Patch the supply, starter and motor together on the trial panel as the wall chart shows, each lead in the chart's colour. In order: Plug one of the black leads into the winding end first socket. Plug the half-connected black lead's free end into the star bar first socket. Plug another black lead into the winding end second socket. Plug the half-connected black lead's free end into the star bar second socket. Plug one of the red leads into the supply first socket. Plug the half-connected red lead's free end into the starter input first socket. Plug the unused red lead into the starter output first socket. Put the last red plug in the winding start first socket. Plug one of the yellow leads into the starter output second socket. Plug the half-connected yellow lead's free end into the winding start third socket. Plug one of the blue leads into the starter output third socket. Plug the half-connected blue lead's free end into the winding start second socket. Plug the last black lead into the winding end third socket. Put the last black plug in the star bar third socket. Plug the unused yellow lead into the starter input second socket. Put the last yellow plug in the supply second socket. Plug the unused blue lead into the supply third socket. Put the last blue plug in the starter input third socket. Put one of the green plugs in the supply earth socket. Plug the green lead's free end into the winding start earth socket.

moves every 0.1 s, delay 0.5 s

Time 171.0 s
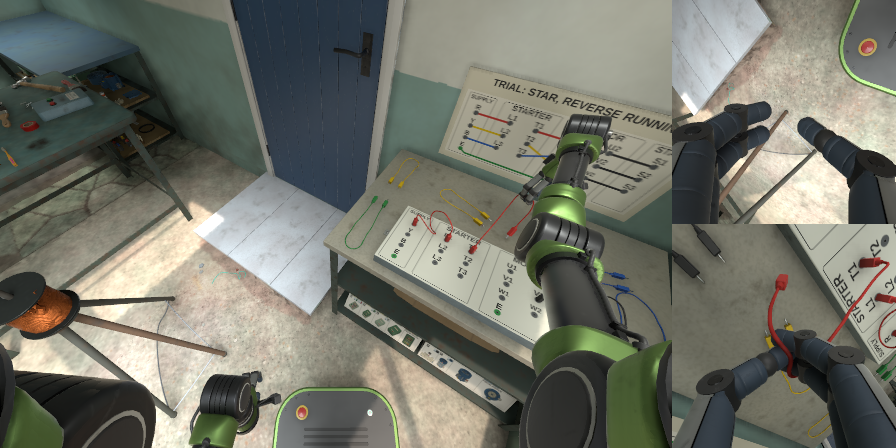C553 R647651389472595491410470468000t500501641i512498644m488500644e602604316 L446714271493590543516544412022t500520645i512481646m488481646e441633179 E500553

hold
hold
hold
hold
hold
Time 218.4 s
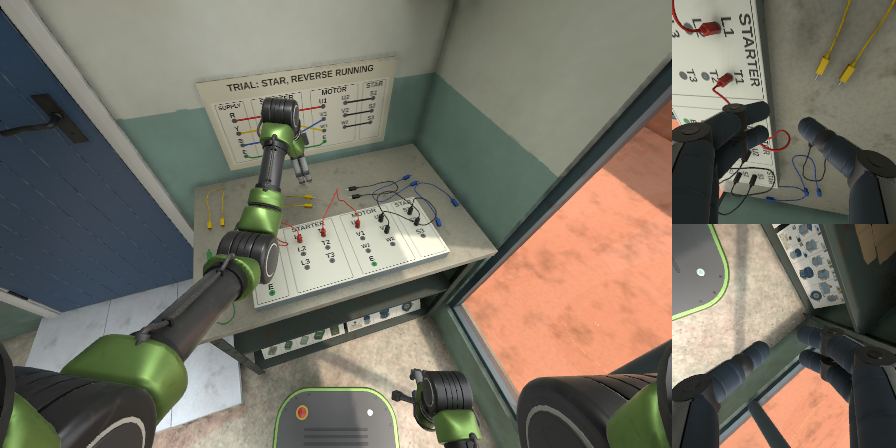C553 R557714272506590543516457589023t500479645i512520647m488520646e559634181 L475648409525596485483519597024t500521645i512480646m488480647e457619319 E500553

L498526502
L500514501501496493500
L500505500
hold
hold
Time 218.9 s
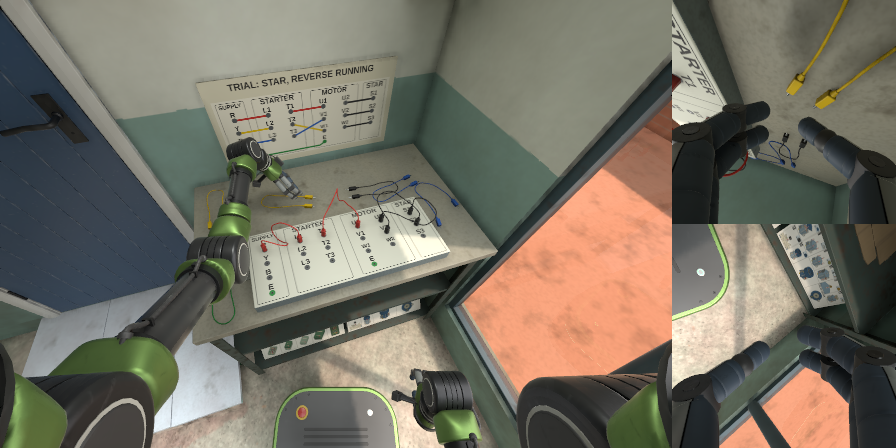C553 R557714272506590543516457589023t500479645i512520647m488520646e559634181 L465672417562578493476528593024t500521645i512480646m488480647e442622318 E500553

hold
hold
hold
L501498499
hold
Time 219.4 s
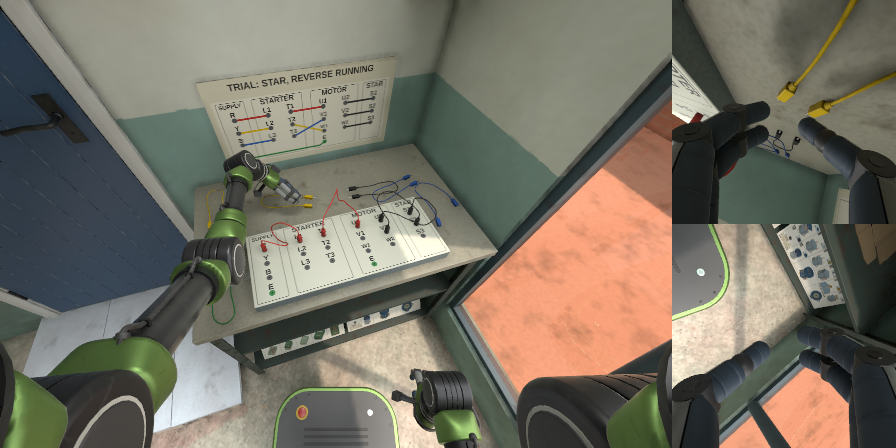C553 R557714272506590543516457589023t500479645i512520647m488520646e559634181 L465677417568573496474529592024t500521645i512480646m488480647e439622318 E500553

hold
L501499499
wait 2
L506505499
L511512498
L516518498499500501500
L517520498
L516520499
L513520498
L509517499
